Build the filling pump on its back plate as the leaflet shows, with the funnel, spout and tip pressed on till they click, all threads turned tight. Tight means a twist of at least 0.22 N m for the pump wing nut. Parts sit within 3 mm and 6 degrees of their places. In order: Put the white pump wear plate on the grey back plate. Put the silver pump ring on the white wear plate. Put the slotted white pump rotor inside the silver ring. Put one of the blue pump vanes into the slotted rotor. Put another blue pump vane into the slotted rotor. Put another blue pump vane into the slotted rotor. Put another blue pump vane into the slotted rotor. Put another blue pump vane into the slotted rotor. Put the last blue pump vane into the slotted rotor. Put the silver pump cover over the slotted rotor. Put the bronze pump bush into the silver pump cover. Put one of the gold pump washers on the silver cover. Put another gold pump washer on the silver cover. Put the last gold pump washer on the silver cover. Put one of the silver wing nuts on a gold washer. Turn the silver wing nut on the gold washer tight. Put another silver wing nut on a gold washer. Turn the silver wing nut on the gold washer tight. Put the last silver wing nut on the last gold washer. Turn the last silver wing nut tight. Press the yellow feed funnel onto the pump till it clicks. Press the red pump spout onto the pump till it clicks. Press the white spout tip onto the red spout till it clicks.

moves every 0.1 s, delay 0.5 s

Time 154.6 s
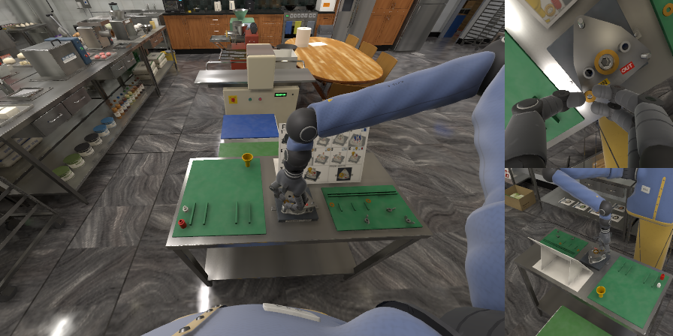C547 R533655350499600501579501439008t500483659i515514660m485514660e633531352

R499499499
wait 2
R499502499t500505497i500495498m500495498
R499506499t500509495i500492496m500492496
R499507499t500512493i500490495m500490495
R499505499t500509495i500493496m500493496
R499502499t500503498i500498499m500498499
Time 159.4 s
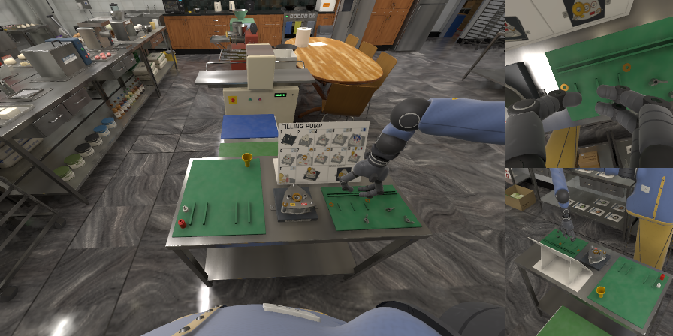C547 R608654361499600500597501474021t500477659i515521660m485521660e683538292

R511517501
R505514500
R501508499
R499503499
hold
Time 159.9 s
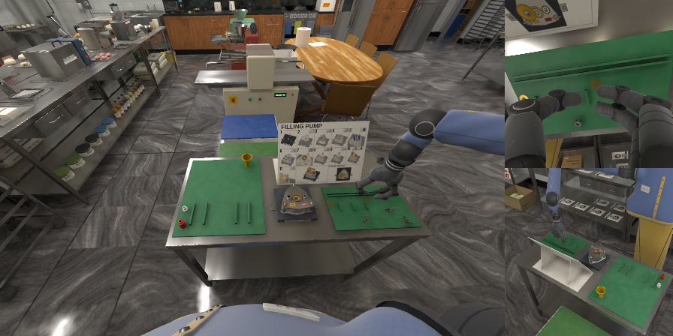C547 R628665365499600500599501484021t500477659i515521660m485521660e687543281

hold
hold
hold
R499503499
R498508499
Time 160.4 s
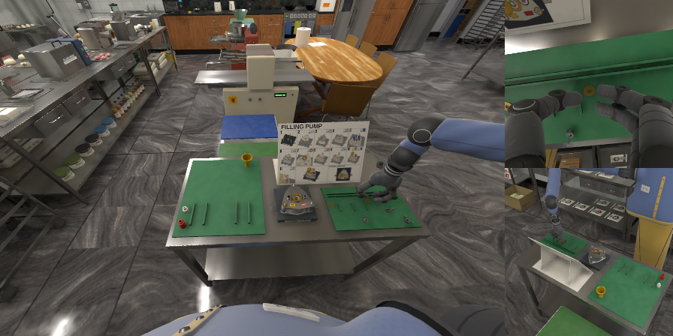C547 R631671365499600500599501484021t500477659i515521660m485521660e688545281

R498510499
R498509500
R499507499
R499504499
R499501499
hold
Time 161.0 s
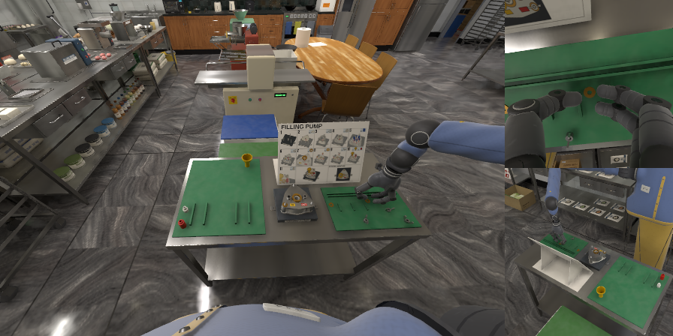C547 R631673365499600500599501484021t500477659i515521660m485521660e688546282

Rt500504500i500495500m500495500
hold
Ri500495500m500495500
Rt500504500i500495500m500495500
Ri500495500m500496500
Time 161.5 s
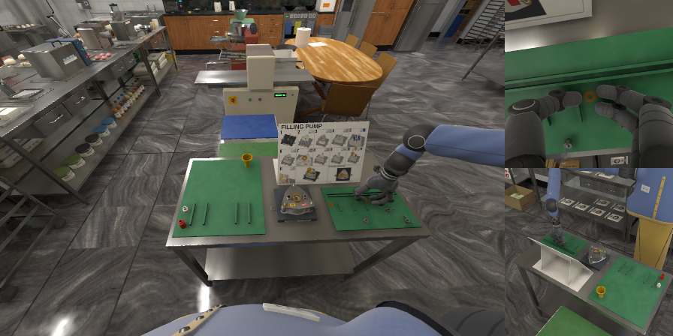C547 R631677365499600500599501484021t500478659i515521660m485521660e687547283

Rt500504500
Rt500500499i500499500m500499500
R499500499t500501498i500498499m500498499
Rt500502498i500498498
Rt500503499i500497499m500497499
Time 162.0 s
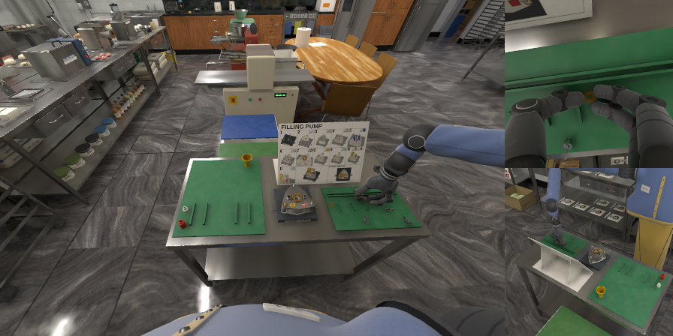C547 R631677365499600500599501484011t500482659i515515660m485515660e687547283

R498497499
R498494499
R499490499
R499487499
R499487498
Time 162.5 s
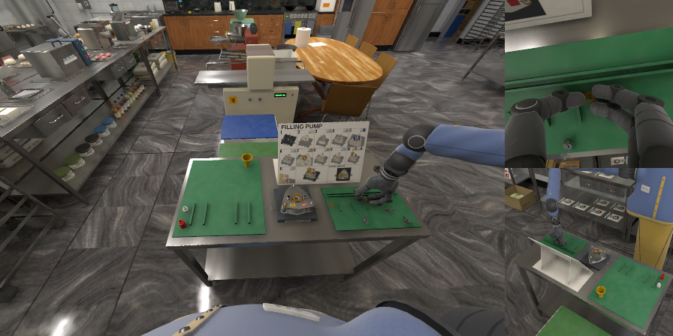C547 R631677365499600500599501484009t500482658i515514660m485513660e687547283

R499489499
R499493499
hold
hold
R497493500
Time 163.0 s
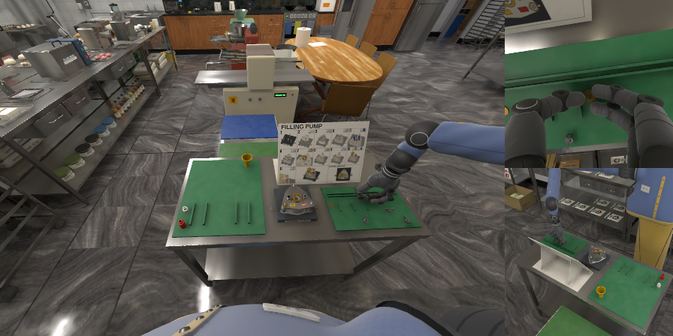C547 R630673365499600501599501484008t500482659i515513660m485513660e688546282

R492487500
R483483501e498494506
R475481502e495491513
R465481503500499500500e492490520
R457482504e488489528
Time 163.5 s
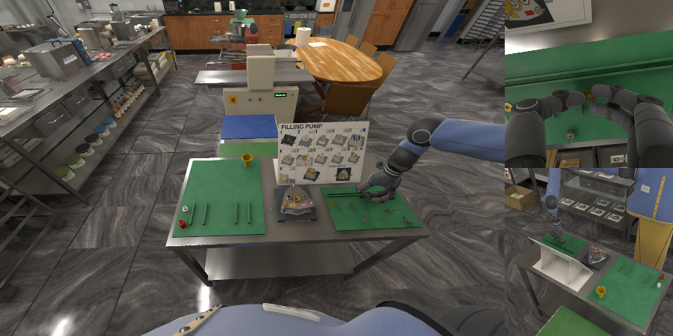C547 R630671365499600500599501484008t500482659i515513660m485513660e688546281

R452483504e485488532
R450484504
R450485505
R449487505
R449489504e477490537
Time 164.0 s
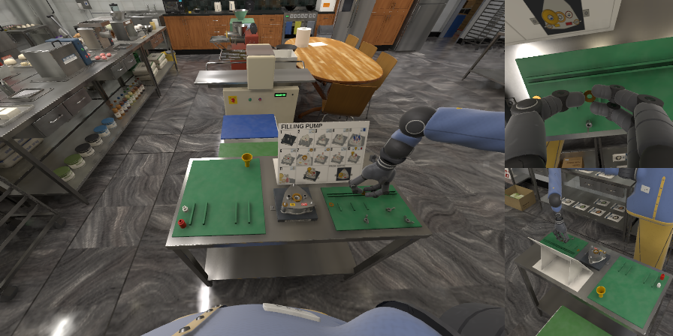C547 R617661367499600501599501485008t500482659i515513660m485513660e685541287

R449489504e473489538
R448491505e473491537
R448493505500499501500e471494536
R449494505e469494535
R452495504
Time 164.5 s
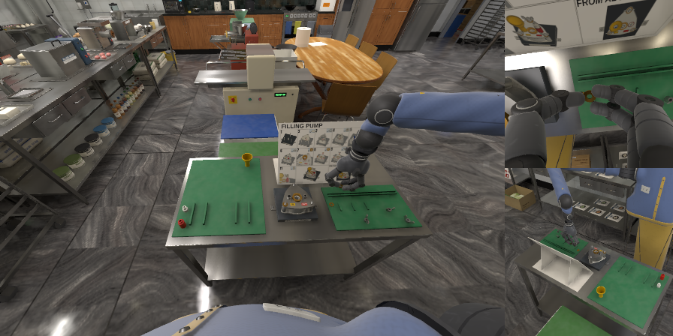C547 R591654369500600501599500485008t500482659i515513660m485513660e675534308

R456497503
R462499502
R470502502
R478505502
R485506501
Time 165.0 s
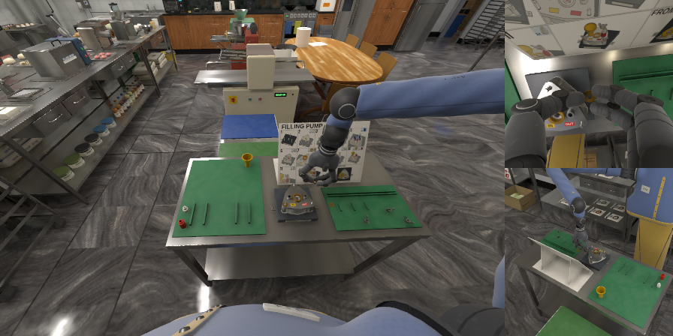C547 R563651373499600500599501486008t500482659i515513660m485513660e658529330

R492505500e496502504
R496502499
hold
hold
hold
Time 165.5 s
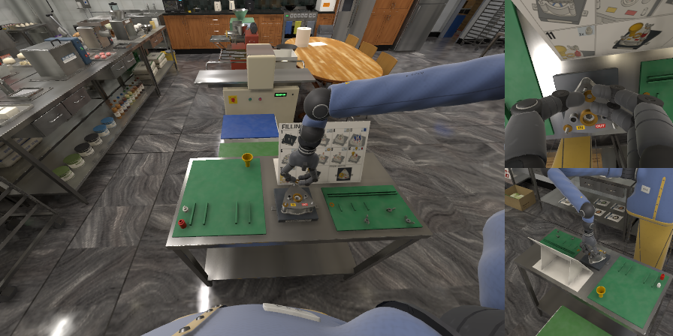C547 R547652374499600500599501486008t500482659i515513660m485513660e644529343

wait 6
R499501499
R499504499500500499500
R499504499
R499503499
R499502498
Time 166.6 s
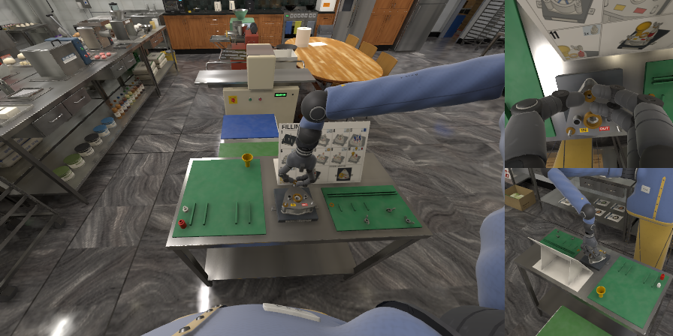C547 R545654374499600500599501486008t500482659i515513660m485513660e642529345

R499502498
hold
hold
hold
hold
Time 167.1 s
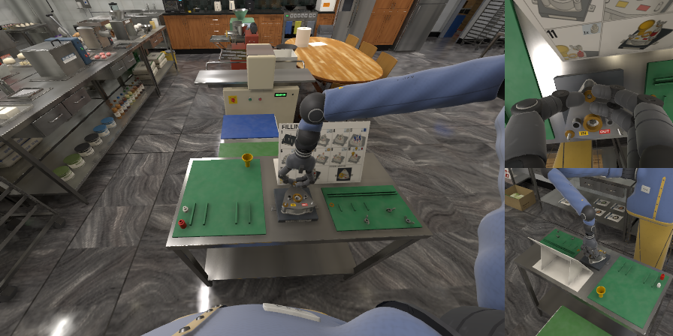C547 R545656374499600500599501486008t500483659i515513660m485513660e642530346

hold
R499502499t500504498i500497499m500498499
R499505499
R499506499
R499505499t500503498
Rt500502499i500499499m500499500
Rt500500499i500501499m500502500
Rt500499500i500503500m500504500
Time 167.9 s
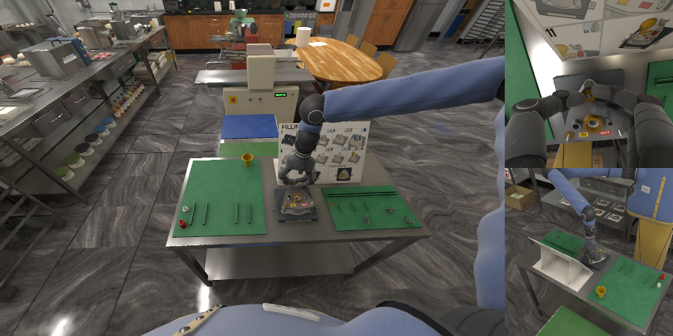C547 R545657374499600500599501486007t500483659i515513660m485512660e641531346

Ri500503500m500504500
Rt500499500i500503500m500503500
hold
R501500499
R503500499
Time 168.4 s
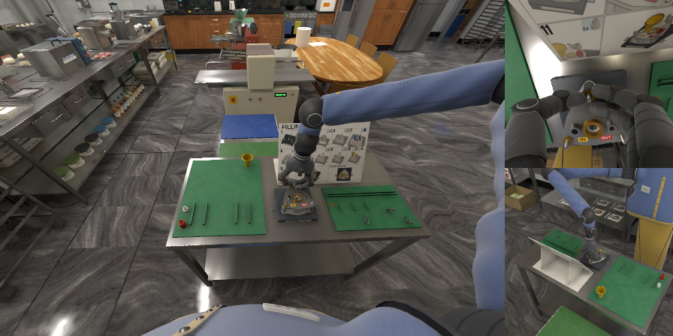C547 R545660374499600500599501486007t500483659i515514660m485513660e641533346

hold
hold
R495500499
R492499499
R493499500t500501500
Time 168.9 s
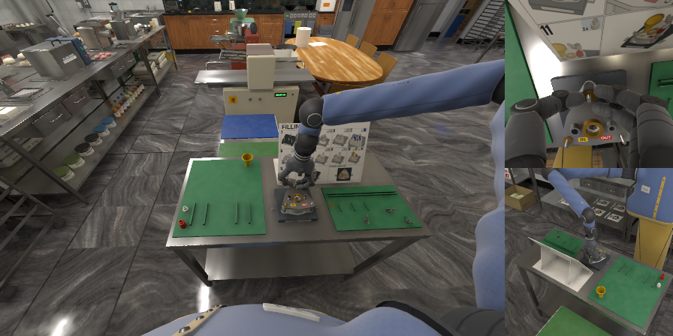C547 R546660374499600500599501486012t500482658i515517660m485517660e642533346

Rt500496500i500503499m500504500
R500499498t500493500i500506499m500507500
R503499498i500506499m500508500
Ri500503501m500507501
R500498499t500502501i500501501m500502501
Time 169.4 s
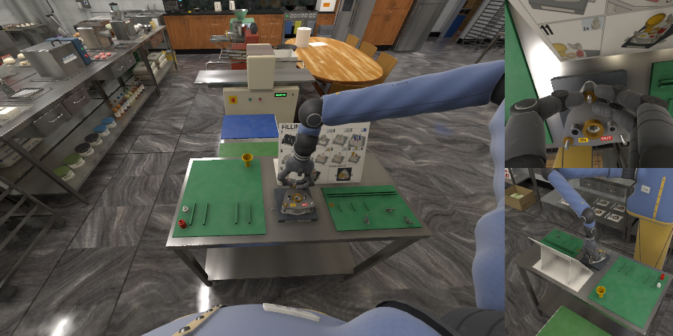C547 R545660374499600500599501486013t500482658i515518660m485517660e641533347

R499493499t500507498i500496499m500496499
R500487499500501500500t500512495i500492496m500491497
R504483497500506500500t500515493i500488495m500487495
R509482495500513500500t500496502i500500501m500500501
R514485494500521500500m500504503e515494486
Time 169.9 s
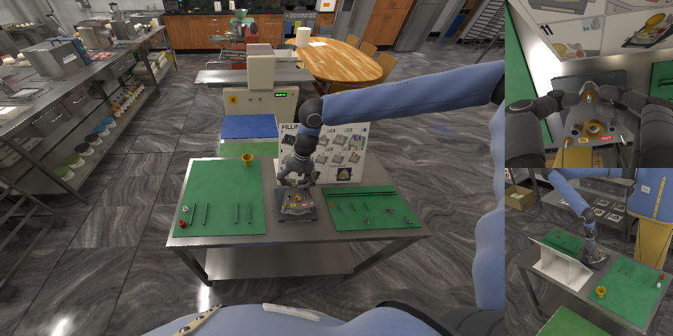C547 R545660374499600500599501486026t500475658i515524660m485524659e641533347

R517491494500528500500e516497485
R518494493500535500500
R520496492500541500500
R521498492500543499500e516494484
R522500492499543499500e514488484
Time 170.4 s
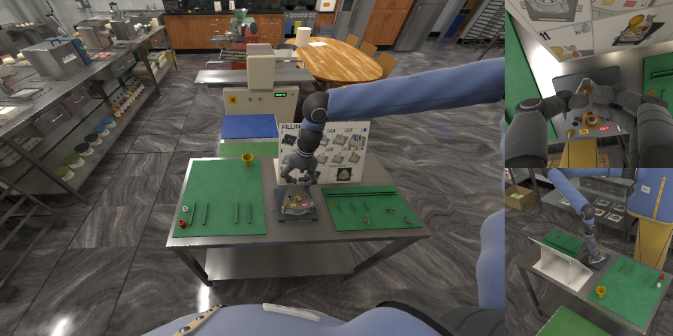C547 R548654374499600500597501476005t500488654i515515657m485515657e645531343

R521501492499544500500e516497482
R521503492500544500500
R522504492500545499500
R521505492500544499500e517511483
R521507492500543500500e518510480
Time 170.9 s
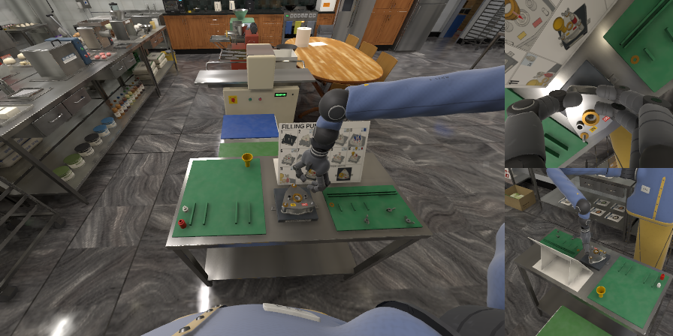C547 R558651370499600500560501420020t500478658i515520660m485520660e653529335

R521508492500544500500e518511479
R521510492500543499500e518513480
R521512493500540499500e515514482
R519516493500535500500e513514483
R517519493500529500500
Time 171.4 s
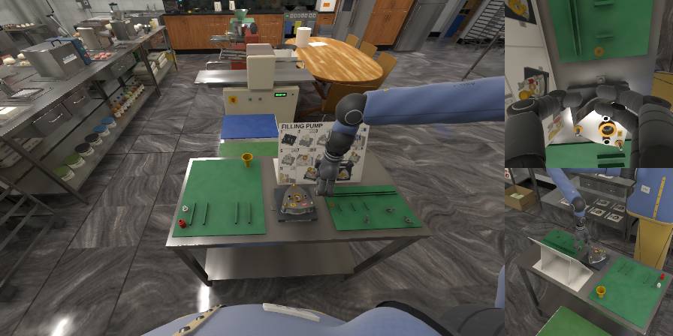C547 R571654366500600500480500402020t500478658i515520660m485520660e663531325

R513519494500520500500
R508518496500511500500
R503513498500505499500
R501508499500502499500
R499503499
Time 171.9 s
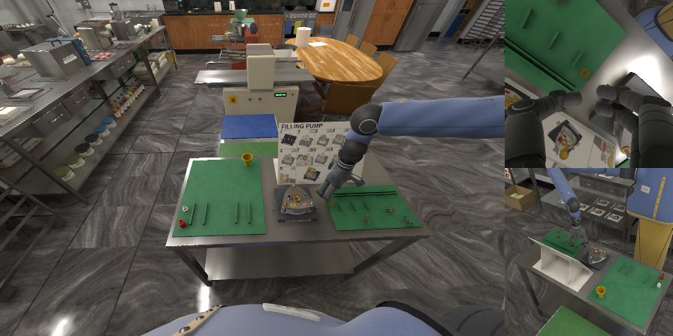C547 R583661363500600499417499445020t500478658i515520660m485520660e671537315

hold
hold
hold
R499499499
hold
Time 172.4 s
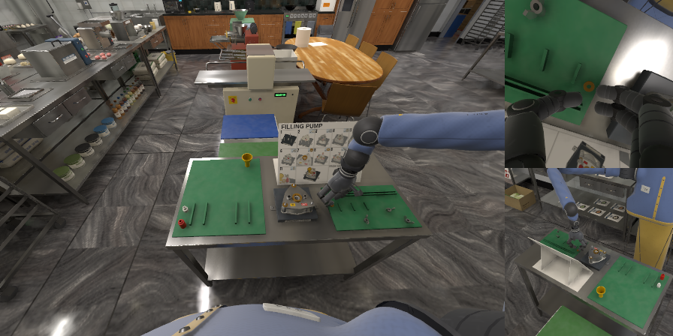C547 R587670362500600499407500464020t500478658i515520660m485520660e673542313

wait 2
R499503499
R499508499501500500500
R499511499
R500510499
R499507499e500502500
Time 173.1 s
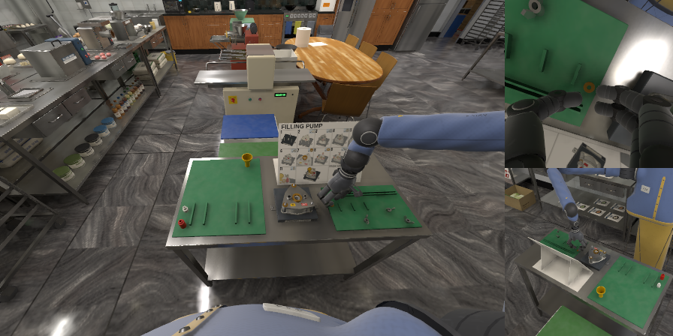C547 R587670361500600499407500464020t500478658i515520660m485520660e673543313

R499504499
R499501499
hold
Rt500506500i500496500m500495500
hold
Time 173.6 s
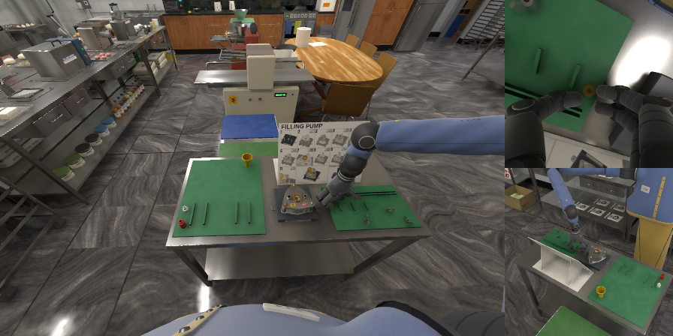C547 R587675361500600499407500464020t500478658i515520660m485520660e673545313

Ri500496500
Rt500499500i500501500m500495500
Rt500500499i500499499m500500499
Rt500501498i500498499m500499499
R499497499t500503499i500497499
